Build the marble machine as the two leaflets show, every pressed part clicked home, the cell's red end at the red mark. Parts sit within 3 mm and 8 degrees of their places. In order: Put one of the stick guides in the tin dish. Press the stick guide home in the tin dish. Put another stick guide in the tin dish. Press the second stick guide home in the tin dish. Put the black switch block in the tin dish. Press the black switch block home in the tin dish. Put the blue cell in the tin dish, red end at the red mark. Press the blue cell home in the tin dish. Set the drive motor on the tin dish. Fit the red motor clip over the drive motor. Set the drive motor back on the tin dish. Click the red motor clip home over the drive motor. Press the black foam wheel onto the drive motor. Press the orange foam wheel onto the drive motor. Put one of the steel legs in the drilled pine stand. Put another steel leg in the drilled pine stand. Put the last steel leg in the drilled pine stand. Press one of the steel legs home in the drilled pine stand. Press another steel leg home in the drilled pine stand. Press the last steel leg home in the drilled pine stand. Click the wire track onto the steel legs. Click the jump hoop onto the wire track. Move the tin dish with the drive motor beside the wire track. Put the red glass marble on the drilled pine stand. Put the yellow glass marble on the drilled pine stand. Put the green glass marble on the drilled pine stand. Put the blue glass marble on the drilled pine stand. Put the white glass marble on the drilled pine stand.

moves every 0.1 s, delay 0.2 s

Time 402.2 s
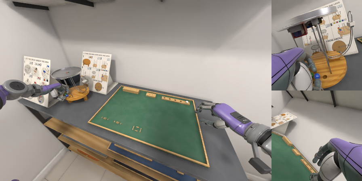C535 R572575317481579559475438575026t515526624i524567625m506568625r490540566e618546203 L390588366531592523499524403011t518472606i518435607m507456570r490459562e378532260 E526536

hold
Li499499500
hold
Lm499500501r500500501
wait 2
Lm500500501
hold
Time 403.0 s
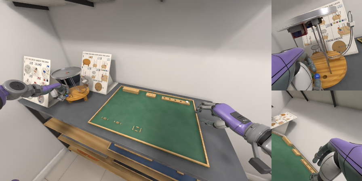C535 R572575317481579559475438575026t515526624i524567625m506568625r490540566e618546203 L390588366531592523499524403011t518472606i517434608m506457574r490459566e378532260 E526536

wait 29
L499497500
L498493499
L496490496
L495489492
L494490482500501500500
L496492472500502501500
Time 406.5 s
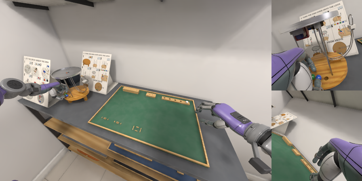C535 R572575317481579559475438575026t515526624i524567625m506568625r490540566e618546203 L389585365531592523499524403011t518472606i517434608m506457574r490459566e377532258 E526536

L506493464499504503500
L519492462498507504500e499494466
L534492465497510505500
L547492471497511506500
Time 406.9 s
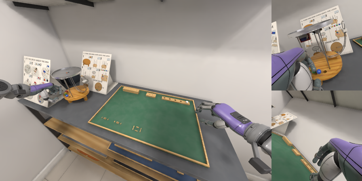C535 R572575317481579559475438574026t515526624i524567625m506568625r490540566e618546203 L392581350528594520492523403011t518472606i517434608m506457574r490459566e376530244 E526535

L558494480497512507500
L565495490497512507500e501480514
L568497501497511506500e501487530
L568500508498509505500e502496542
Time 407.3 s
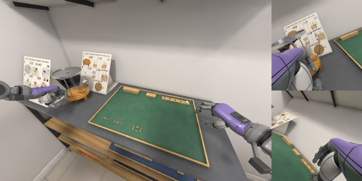C535 R572575317481579559475438575026t515526624i524567625m506568625r490540566e618547203 L411578341522597513476518405011t518472606i517434608m506457574r490459566e377521243 E526535

L568501512498508504500e504506550
L567501514499507503500e508515555
L567502515499506503500
L567501515499506504500
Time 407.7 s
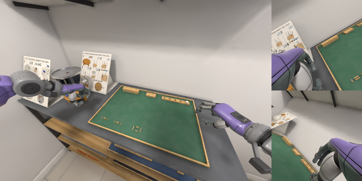C535 R572575317481579559475438575026t515526624i524567625m506568625r490540566e618546203 L441578344515599507462512408011t518472606i517434608m506457574r490459566e379522264 E526536

L568501515499506504500
L568501515499506504500
L568502515499507503500e545519559
L568502515499507503500e550516553
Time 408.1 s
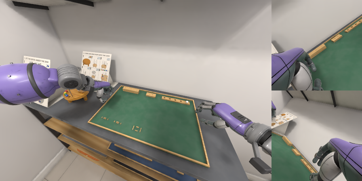C535 R572575317481579559475438575026t515526624i524567625m506568625r490540566e618546203 L470578351510599504453508412011t518472606i517434608m506457574r490459566e391532291 E526536

L568501515500506504500e556512548
L566501514500506504500e560509541
L566501514499507503500e563506535
L561502513499506503500e559504526
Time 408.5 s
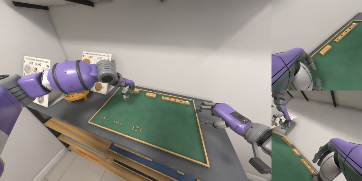C535 R572575317481579559475438575026t515526624i524567625m506568625r490540566e618546203 L499579357505600502445504417011t518472606i517434608m506457574r490459566e415537313 E526535

L545501509500504502500e545501516
L528501506500503501500
L512501503
hold
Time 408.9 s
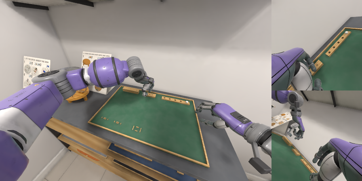C535 R572576317481579559475438575026t515526624i524567625m506568625r490540566e618546203 L522580362500600500439500421011t518472606i517434608m506457574r490459566e435538321 E526536

L500500500501500500500
hold
hold
B501496498
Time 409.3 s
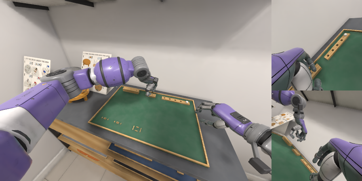C535 R572575317481579559475438575026t515526624i524567625m506568625r490540566e618546203 L524580362500600500438500422011t518472606i517434608m506457574r490459566e436539321 E526536

B503488495
L501500500 B505479492
B506473490
B506470488
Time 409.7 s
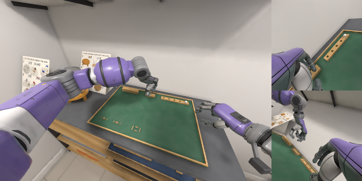C535 R573575317481579559475438575026t515526624i524567625m506568625r490540566e618546203 L524580362500600500438500422011t518472606i517434608m506457574r490459566e437539321 E526536

B506471488
B505474490
B504481493
B502489496
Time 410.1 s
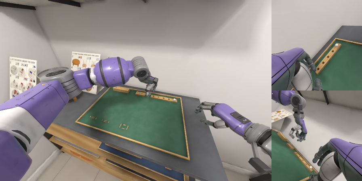C535 R572576317481578559475438574026t515526624i524567625m506568625r490540566e619546202 L524580362500600500438500422011t518472606i517434608m506457574r490459566e438539321 E526535

hold
hold
hold
hold
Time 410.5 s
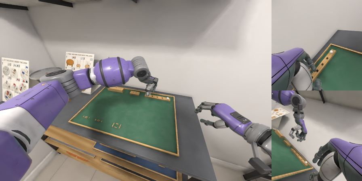C535 R572575317480578559475438574026t515526624i524567625m506568625r490540566e617546203 L524580362500600500438500422011t518472606i517434608m506457574r490459566e436539321 E526535

hold
hold
hold
L509504504t500501500
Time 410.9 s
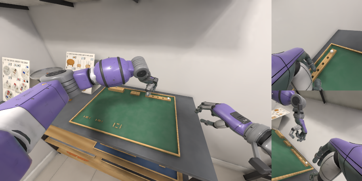C535 R572575317481579559475438575026t515526624i524567625m506568625r490540566e618546203 L524580362500600500438500422011t518472606i517434608m506457574r490459566e436539321 E526536

L522508509
L546515517
L565521525
L565530524
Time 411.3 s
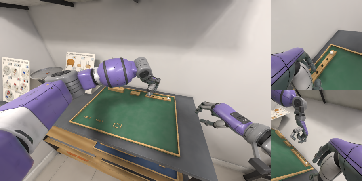C535 R572575317481579559475438575026t515526624i524567625m506568625r490540566e618546203 L530582365500600500438500422012t518473606i517434608m506457574r490459566e447540323 E526536

L551533518
L528522510
hold
hold
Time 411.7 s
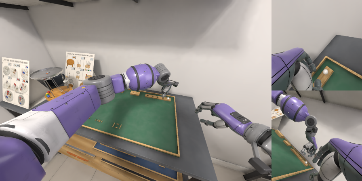C535 R572576317481579559475438575026t515526624i524567625m506568625r490540566e618546203 L555595374499600499438499422012t518473606i517434608m506457574r490459566e474544320 E526535

hold
L501503500
L502507499
L503512498
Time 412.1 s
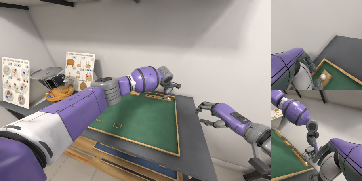C535 R572575317481579559475438575026t515526624i524567625m506568625r490540566e618546203 L555595375500600500438500422012t518473606i517434608m506457574r490459566e474545320 E526536

L503515498
L503512499e504502498
L502508499
L501504499
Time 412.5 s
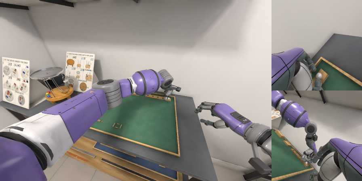C535 R572576317481579559475438575026t515526624i524567625m506568625r490540566e618546203 L557601374500600500438500422012t518473606i517434608m506457574r490459566e476547319 E526536

hold
Lt500497500i500502501
Lt500495500i501504501
hold
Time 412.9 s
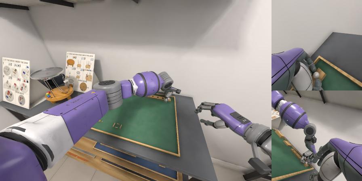C535 R572576317481579559475438575026t515526624i524567625m506568625r490540566e618547203 L557602374500600500438500422011t518471606i517435607m506457574r490459566e476547319 E526536

Lt500497500i501505500
Lt500498500i500505500
Lt500499500i500505500
Lt500502500i500501500
